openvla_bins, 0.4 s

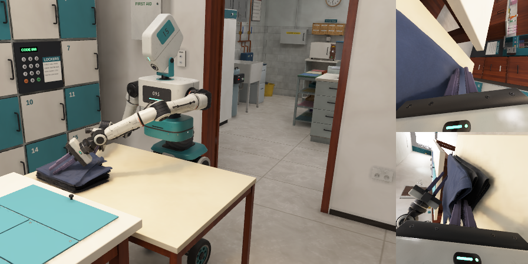R -560 136 1862, -16 66 -74, 4 75 66, 7. L -661 174 1664, -82 58 -1, -54 -77 -36, 15. Base. Camera 725, 3 -96 -29

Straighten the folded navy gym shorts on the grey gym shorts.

131 127 133 131 128 127 13 128 128 128 128 128 128 31 128 128 128
